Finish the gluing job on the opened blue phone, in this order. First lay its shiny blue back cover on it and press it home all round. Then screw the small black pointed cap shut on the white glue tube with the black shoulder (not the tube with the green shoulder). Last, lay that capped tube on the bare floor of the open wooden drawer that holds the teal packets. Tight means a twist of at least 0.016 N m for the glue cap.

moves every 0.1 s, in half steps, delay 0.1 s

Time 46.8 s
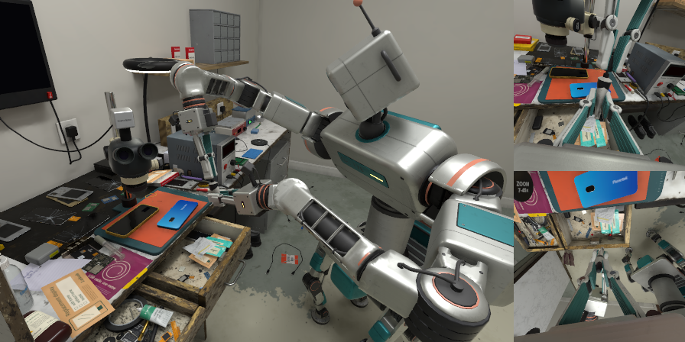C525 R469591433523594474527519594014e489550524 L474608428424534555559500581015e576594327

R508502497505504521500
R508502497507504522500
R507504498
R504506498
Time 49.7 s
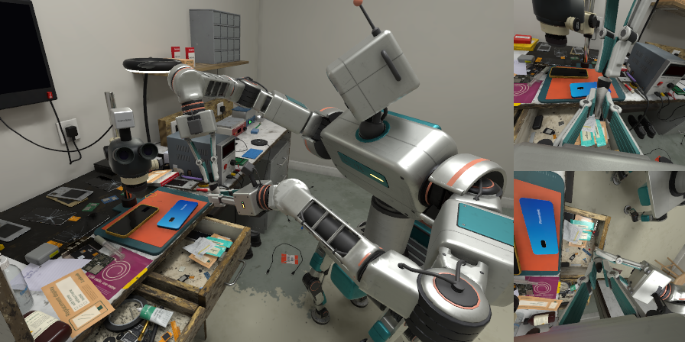C525 R470593432525594478597474500014e489549520 L474608428424534555559500581014e576594326

R500502500534634469500
R500502500534634469500
R501502499534634469500
R501500499534634469500
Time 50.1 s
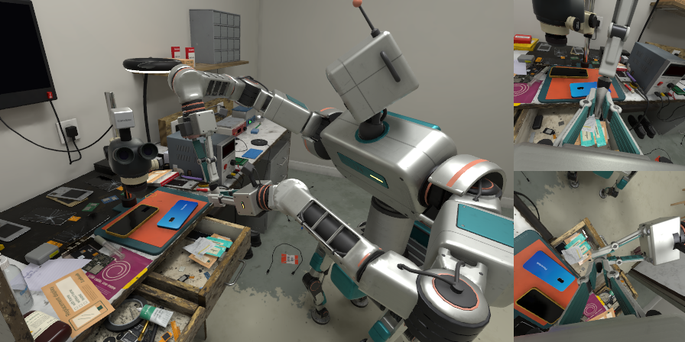C525 R470593432525594478563467430014e490548521 L474608428424534555559500581014e576595326

R501502499534634469500
R500504500534634469500
R500502500534634469500
R500502500534634469500
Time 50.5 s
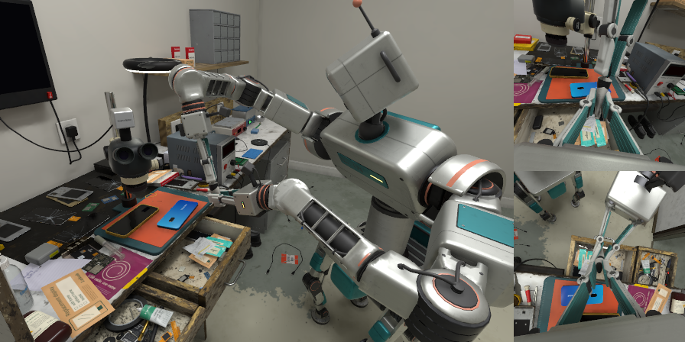C525 R470593432525594478482482403014e490547521 L474608428424534555559500581014e576595326

R500502500534634469500
R500502500535634467500
R500502500535634467500
R501502499537634469500
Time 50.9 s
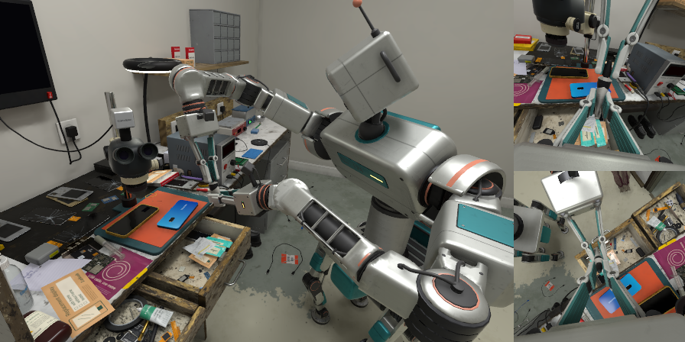C525 R470593432524594478425504434014e490547521 L474608428424534555559500581014e576595326

R501502499535632470500
R501502499535632470500e507488495
R500502500534634469500
R500502500531628472511
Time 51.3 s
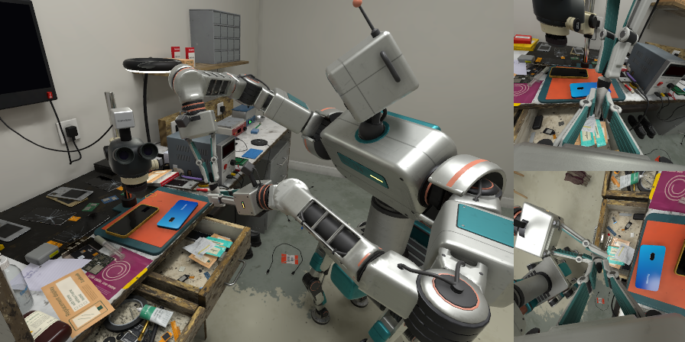C525 R470593432525595479405528514014e491545520 L474608428424534555559500581014e576594326

R500504500525592479500
R499504499514552488500
hold
hold
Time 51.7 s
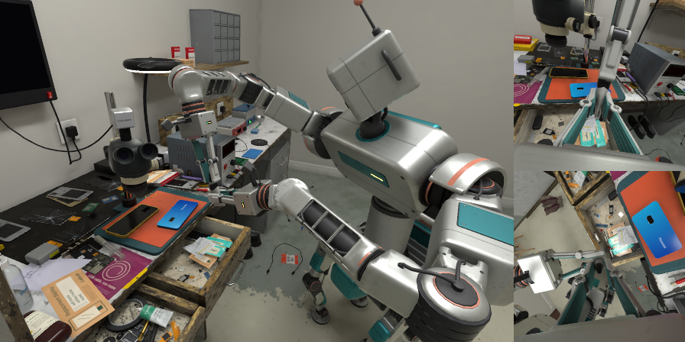C525 R470594432525595479427533560025e491545520 L474608428424534555559500581014e576594327

hold
R500500500499494501500
R500502500489460509500
R500500500480420519500
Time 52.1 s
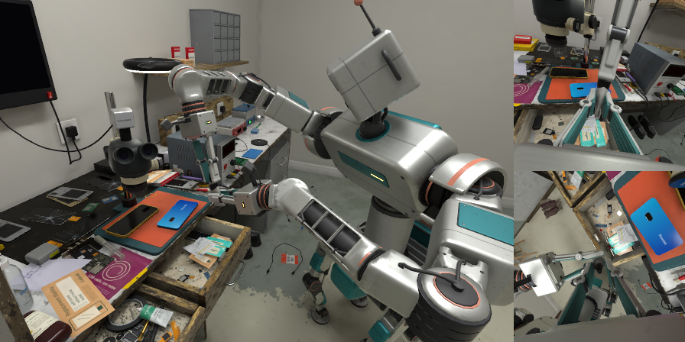C525 R470593432525595479426532559025e491545520 L474608428424534555559500581014e576594326

R500500500471390525500
R500500500469378528500
R500500500467374530500
R500500500467372530500
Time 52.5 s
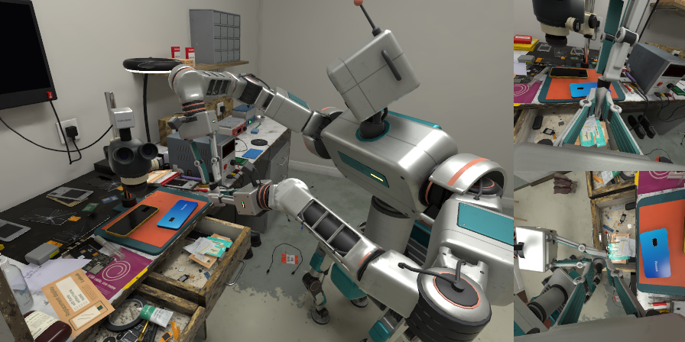C525 R470593432524595479403526503025e491546520 L474608428424534555559500581014e576594326

R500498500467370530500
R500500500467370530500
R500500500467370530500
R500500500467370530500
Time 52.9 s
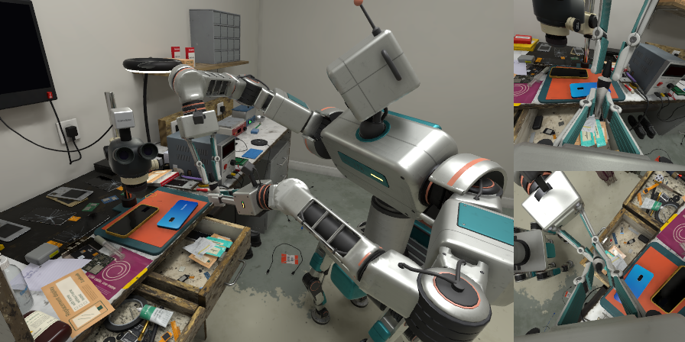C525 R470593432524595478419508442025e490547520 L474608428424534555559500581014e576594326

R500500500466370531500
R500500500465370530500
R500500500466370528500
R500500500467370530500
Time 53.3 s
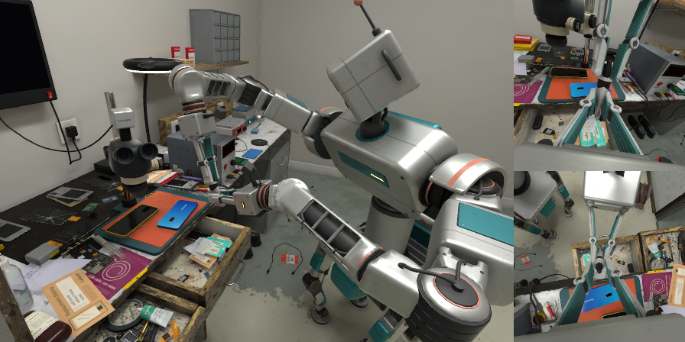C525 R470593432525594478488480403025e490548521 L474608428424534555559500581014e576594326

R500500500467372530500
R501500501466372531500
R500500500467370530500
R500500500467370530500
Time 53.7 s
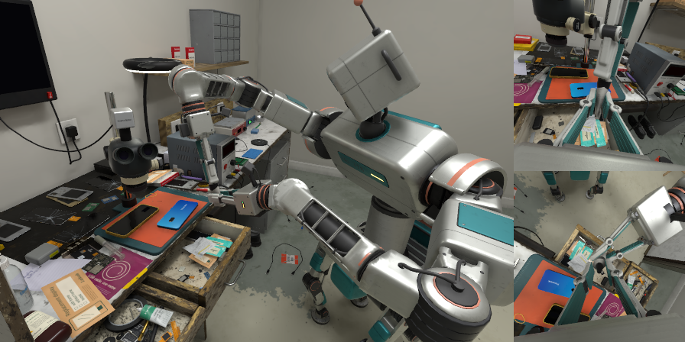C525 R470593432525594478558467426025e489549521 L474608428424534555559500581014e576594326

R500500500467370530500
R500500500466370528500
R500500500466370528500
R500500500466370528500
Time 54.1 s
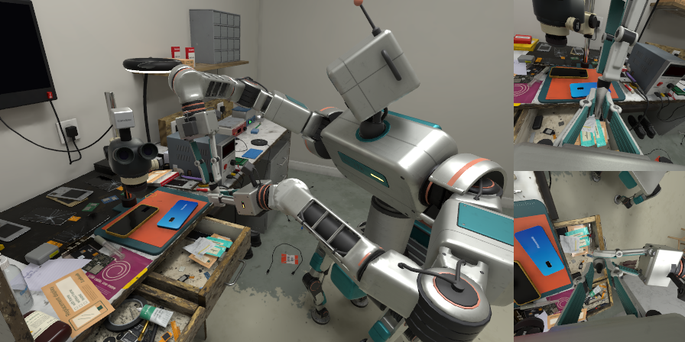C525 R470593432525594478594471481025e489549520 L474608428424534555559500581014e576594326

R500500500466370531500
R500500500467378530486
R500500500475412521500
R500500500488450510500
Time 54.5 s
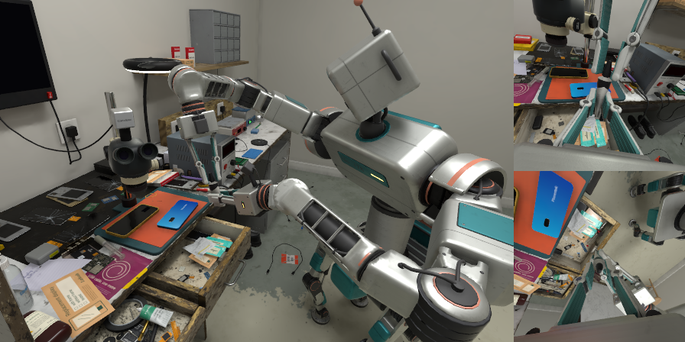C525 R470593432525594478580492559021e489550520 L474608428424534555559500581014e576594326

hold
hold
hold
hold
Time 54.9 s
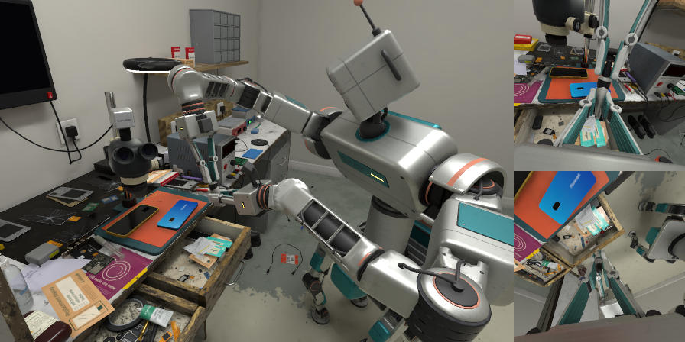C525 R470593432525594479571497570014e489550520 L474608428424534555559500581014e576594327

hold
R500500500511540491500
R500500500522582482500e504492501
R500500500529614475500
R500500500531624472500
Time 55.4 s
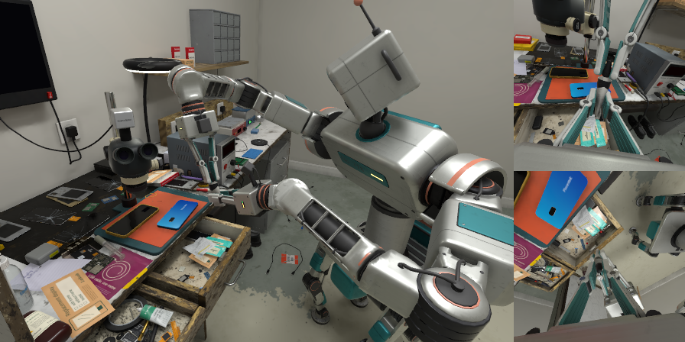C525 R470593432525594479586488549014e489549520 L474608428424534555559500581014e576594327

R500502500534628472500
R500502500534626472500
R500500500527604476500
R500498500521578484500
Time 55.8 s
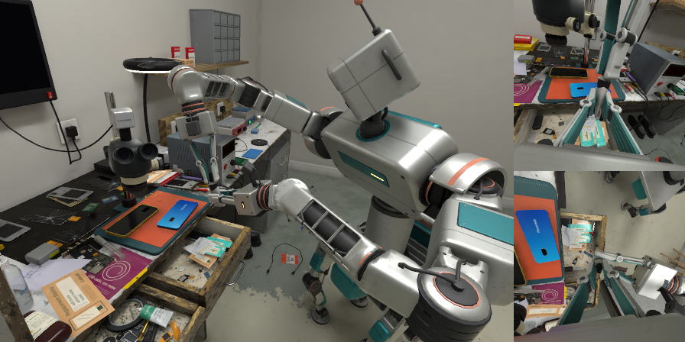C525 R470593432525594479595472487014e489549520 L474608428424534555559500581014e576594327

R500500500515558487500
R500500500512548490500
R500502500512544490500
R500500500512548490500
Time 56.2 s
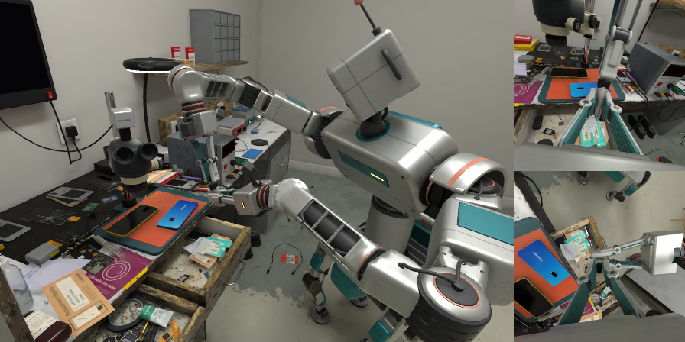C525 R470593432525594479578467446014e489549520 L474608428424534555559500581014e576594327

R500500500519570485500
R500500500526596478500
R500500500530616473500
R500500500534626472500e504490498
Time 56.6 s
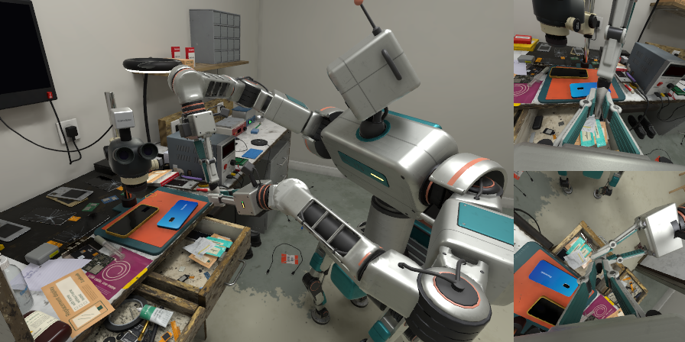C525 R470593432526594479545469417014e489549520 L474608428424534555559500581014e576594327

R500500500534630472500
R500500500534626472500
R500500500527604476500
R500498500519576482500
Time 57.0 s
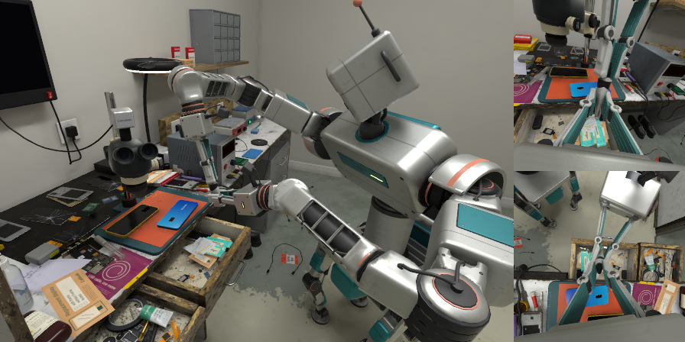C525 R470594432525594479475485404014e490547520 L474608428424534555559500581014e576595326

R500500500515556487500
R500502500512548490500
R500502500512546490500
R500500500512548490500
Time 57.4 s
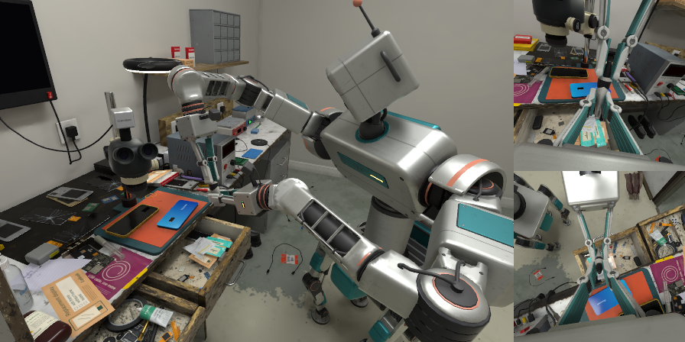C525 R470593432526594478446495416014e490547520 L474608428424534555559500581014e576595326

R500500500519570485500
R500500500525592479500
R500500500526596478500
R500500500523586481500
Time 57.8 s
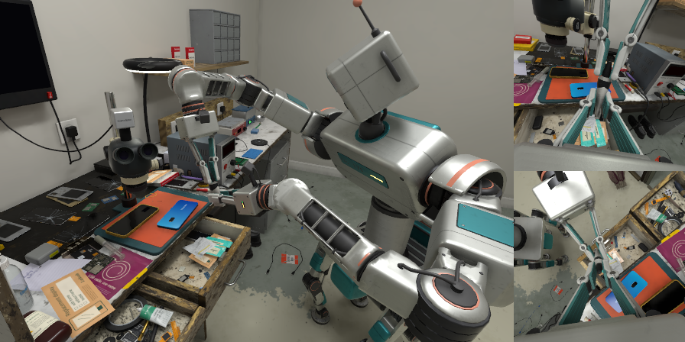C525 R470593432525594479416510447014e490547520 L474608428424534555559500581014e576595326

R500500500519576482500
R500500500516568485500
R500500500514554488500
R500500500511538491500
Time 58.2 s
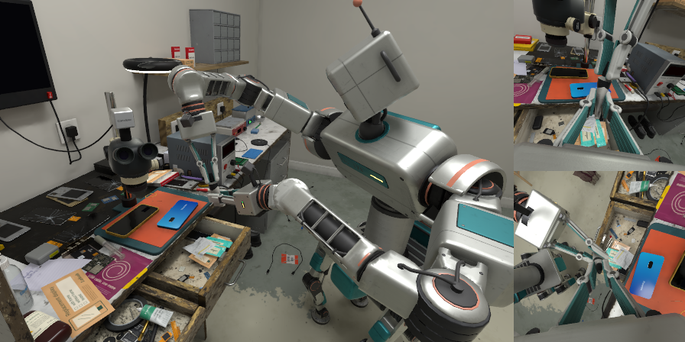C525 R470593432525594478404522484014e490547520 L474608428424534555559500581014e576595326

R500500500508528494500
R500500500507524495500
R500500500505522494500
R500500500505524494500
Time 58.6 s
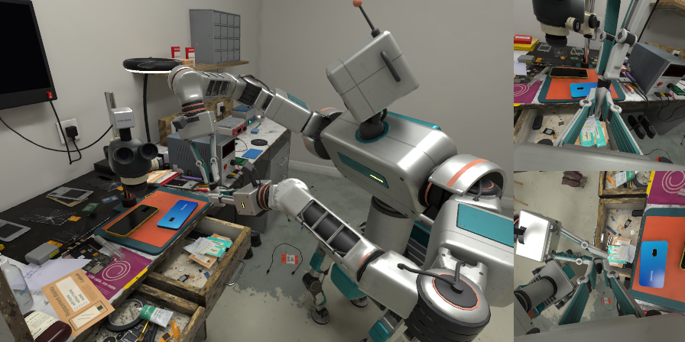C525 R470593432525594479404527504014e490546520 L474608428424534555559500581014e576595326

R500500500510536493500
R500500500512550490500
R500500500515560487500
R500500500516562485500
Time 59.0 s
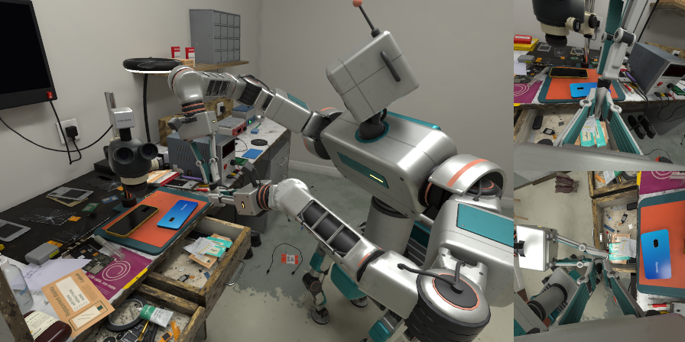C525 R470593432525594478409531528014e490546520 L474608428424534555559500581014e576595326

R499500501514550488500e504492498
R500500500511538491500
R500500500508528494500
R500502500507524495500
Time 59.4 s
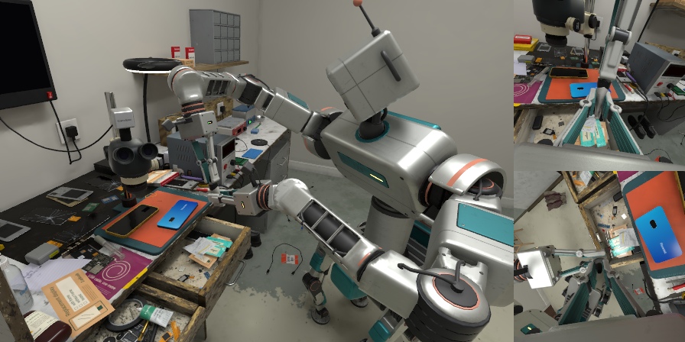C525 R470593432525594478422533554014e491545520 L474607428424534555559500581014e576594327

R499502499507522495500
R499500501505522494500
hold
R500500500500500500500 L500500500
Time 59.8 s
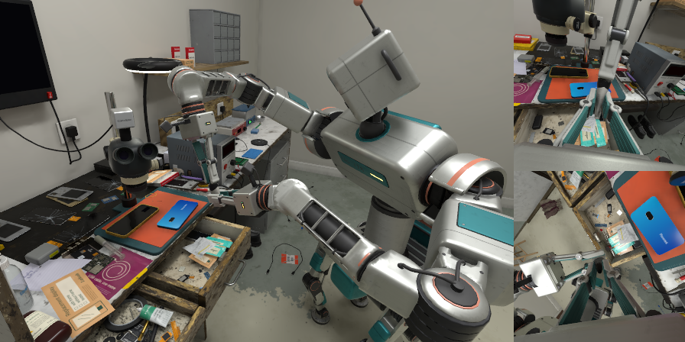C525 R470593432526594479431533564014e491545520 L474608428424534555559500581014e576594327

hold
hold
hold
hold
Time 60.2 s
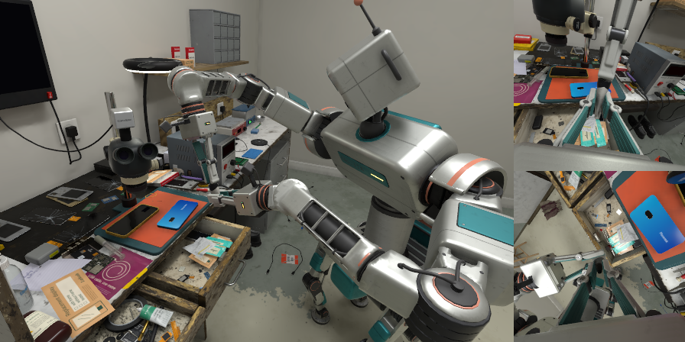C525 R470594431526594479430533563014e491545520 L474608428424534555559500581014e576594327

R500500500500498500533
hold
hold
hold
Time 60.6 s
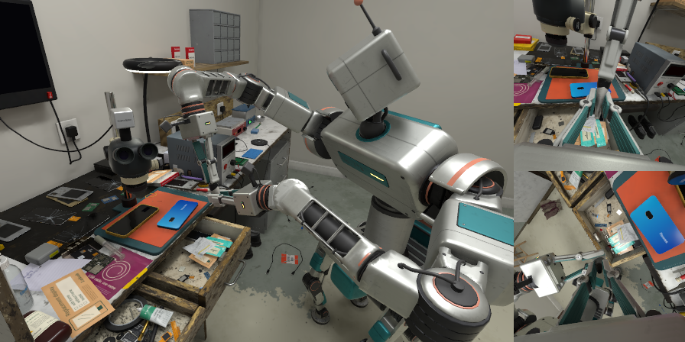C525 R470594431526594479430533563026e491545520 L474608428424534555559500581014e576595327

hold
hold
hold
R500496500499494501500
R499494501496486504500
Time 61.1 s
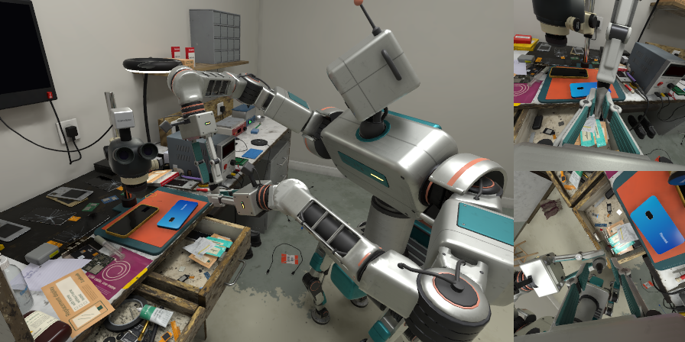C525 R470594432526594479429533562047e491545520 L474608428424534555559500581014e576594327

R499492501496484504500 L500500500492504506500
L500500500481510515500
L500500500464516527500
L500500500451522536500
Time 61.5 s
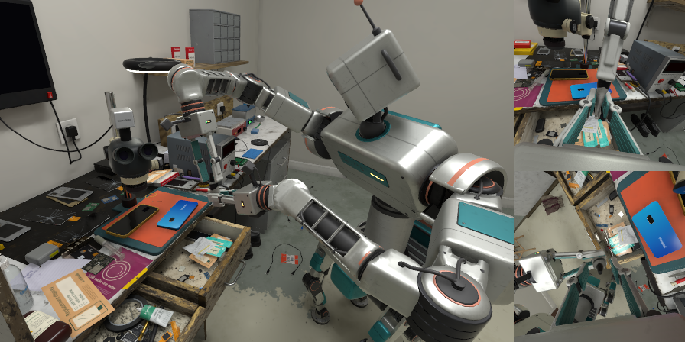C525 R470593432525594479424533556047e491545520 L474608428424534555562511578014e576593326

L500498500438528544500e500438497
L500500500430530550500
R504502504497500500500 L501500499427532553500e501426501
R509504508496502502500 L501500499426534554500
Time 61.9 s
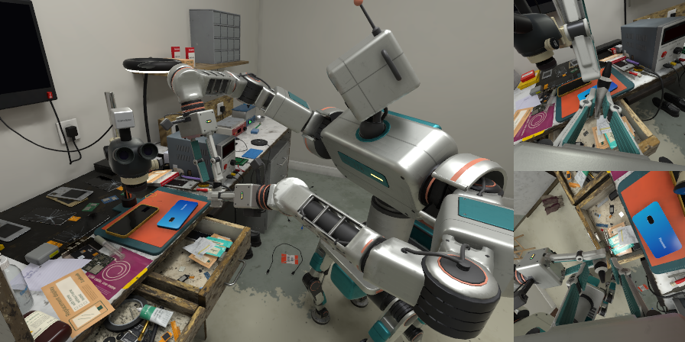C525 R470593432525594479424533556047e491545520 L474608428424534555564553555014e576583326

R512506514494502503500 L500500500426534554500
R515508514493502505500 L501500501427532553500
R515508516493502505500 L500500500431530548500e499458507
R516510515493502505500 L500500500437528545500e500472506
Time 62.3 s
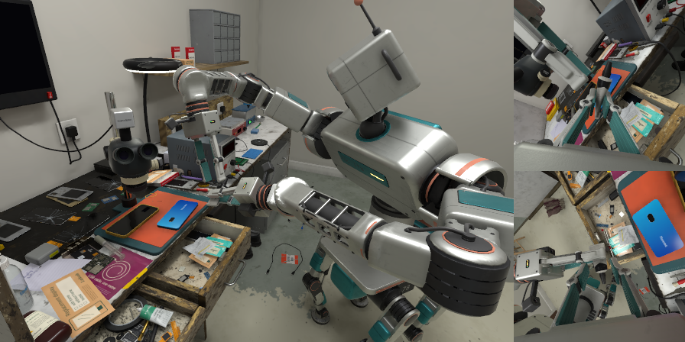C525 R472594434523594475424533556047e490546527 L474608428424534555549586515014e576574327

R515508516493504505500 L500500500446524538500e500488503
R516506515493504505500 L500498500456520533500
R520510513494500503500e516474536 L500500500468514523500e500502500
R519512512494500503500e542428528 L500500500478510515500
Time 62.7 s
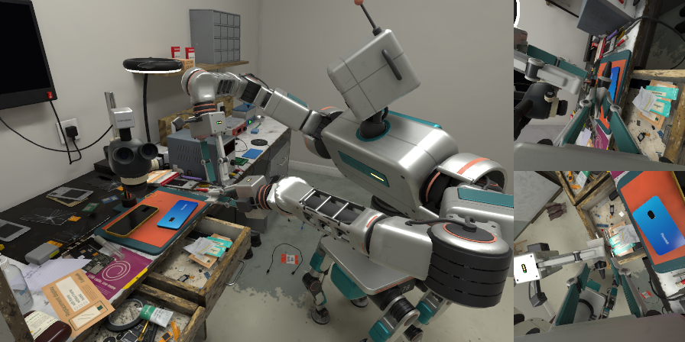C525 R475595436520594471424533556047e490546533 L474608428424534555532594486014e577572327

R513516509494502503500e549418520
R510520507494504503500e539438514 L501498499493502505500
R506530500e523466505
R505536494e514480497
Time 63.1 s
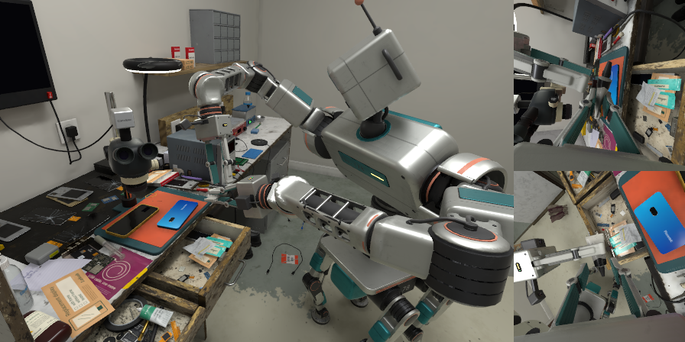C525 R477599437518593469424534556047e497535536 L474608428424534555528594480014e576572328

R508534488e511484488
R508530488500500500482e511484485
R505524491e508488488 L501498501
R501518496e504494493
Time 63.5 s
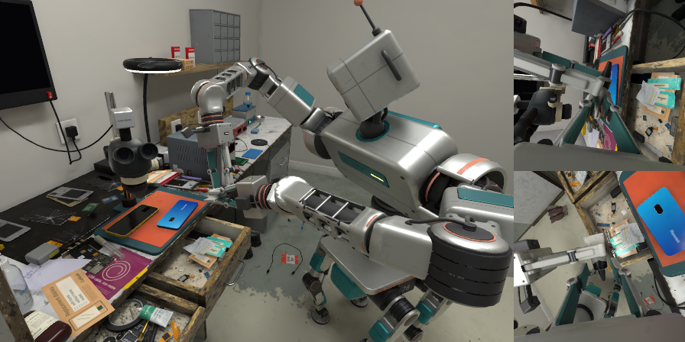C525 R478604436518593469424534556036e498533534 L474608428424534555528594480014e576572327

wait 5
R501502499
hold
hold
R500500500
hold
hold
hold
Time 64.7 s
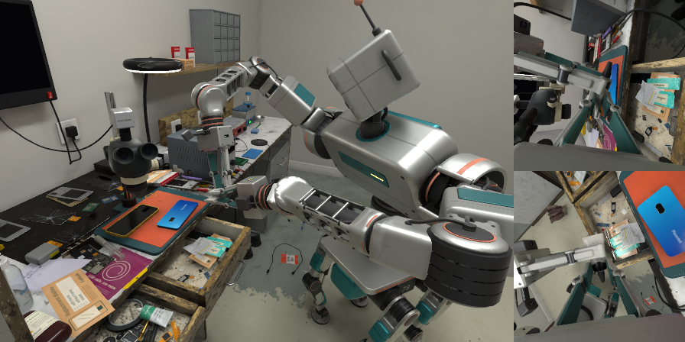C525 R478604436518593469424534556031e499532534 L474608428424535555528594479014e576572328

R500500500
hold
hold
hold
R500500500
hold
hold
hold
R500500500500500500508
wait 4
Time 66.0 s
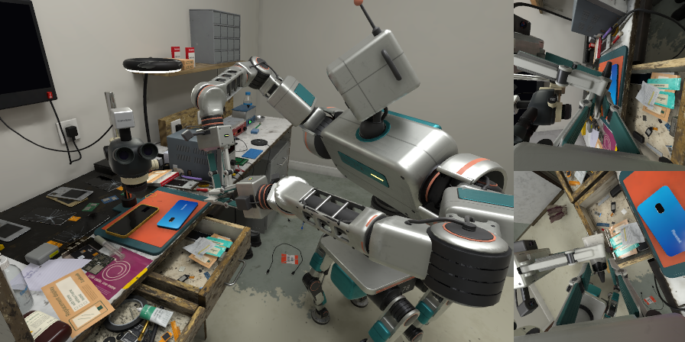C525 R478604436518593469424534556039e499532534 L474608428424534555528594480014e576572328

R500502497
R500506494
R500508494
hold
hold
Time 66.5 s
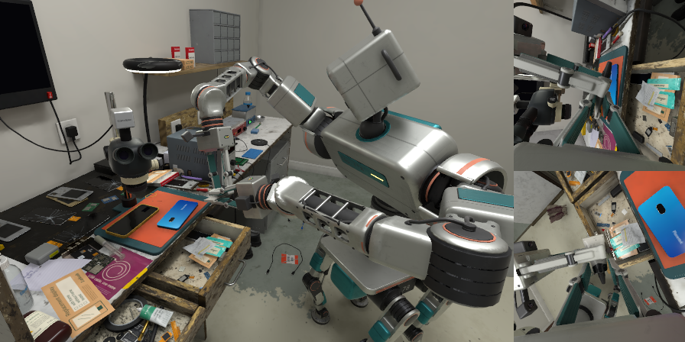C525 R478605435518593469424534556039e498533533 L474608428424534555528594480014e576572328

R500500500500500500491
hold
hold
hold
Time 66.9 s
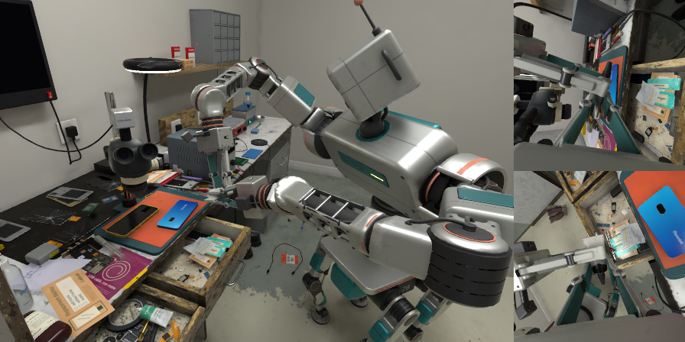C525 R478605435518593469424534556033e498533533 L474608428424534555528594480014e576572327

hold
hold
hold
hold
L500500500500500500529
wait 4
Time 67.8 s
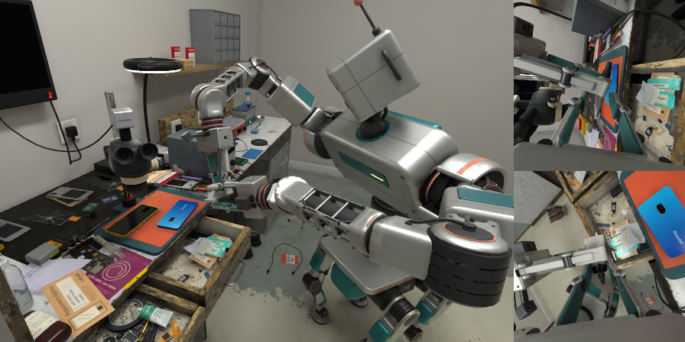C525 R478605435518593469424534556033e498533533 L474608428424534555528594480044e576572327

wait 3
L506498497
L522490485
L542480468
L567466450
R500502497 L582458440
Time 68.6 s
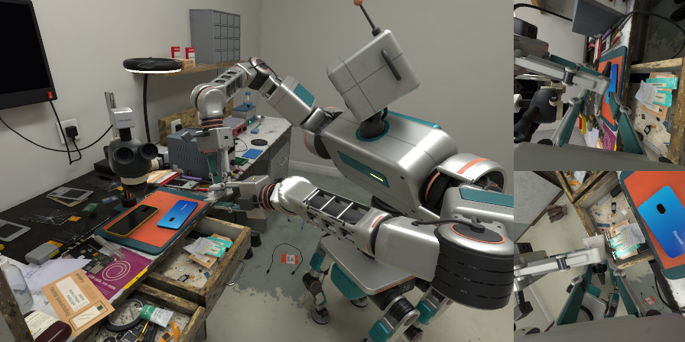C525 R478605435518593469424534556033e498533533 L477606426424534555528594480044e579571325

R497510492502498504500e493510490 L593450434e613446451
R491522481505494507500e485520475 L595446432e623442455
R482540467510486512500e477534449 L595444432e627456459
R475556453516480518500e473546423 L588446437e623474463
